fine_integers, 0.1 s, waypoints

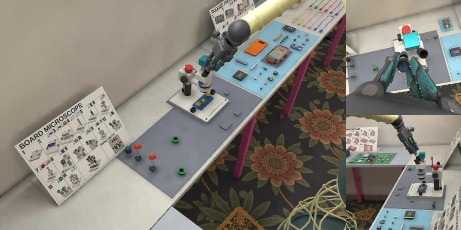R 733 -367 301, 38 -20 -90, -80 -56 -21, 27. Camera 677 793 1204, 13 -67 -73, -98 -20 0
73330,-36738,30078,-26847,14630,-6976,2719

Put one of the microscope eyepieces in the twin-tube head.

73424,-36814,29732,-26822,14667,-6877,1952
